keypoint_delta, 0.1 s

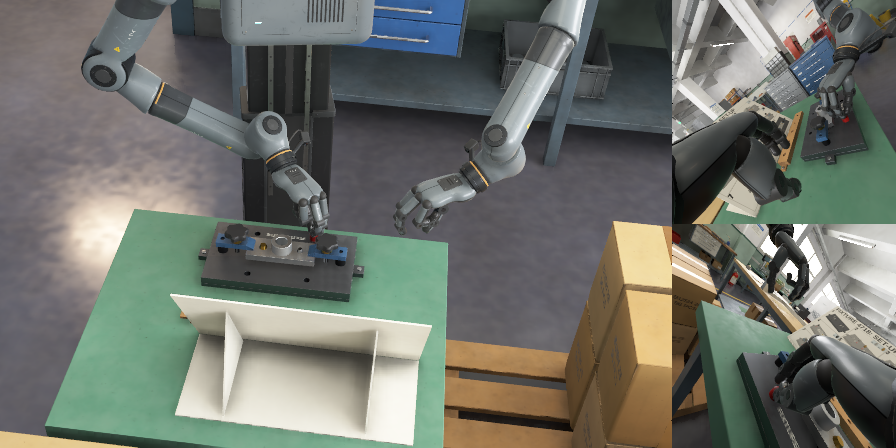R 18 1294 1434, 18 94 -27, 56 -33 -76, 5, tips 17 36 123, 24 57 124, 6 59 124, -14 43 56. L 213 1202 1347, -32 94 -13, 87 34 35, 45, tips 17 -16 123, 26 -77 125, 6 -77 125, -13 -40 67. Base. Camera 1350, 3 67 74, 100 -5 0

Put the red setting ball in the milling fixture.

R500501500503498497497501504t501509497i500496499m500495498r500500500 L500500500t500500500i500500500m500500500r500500499 B500500500
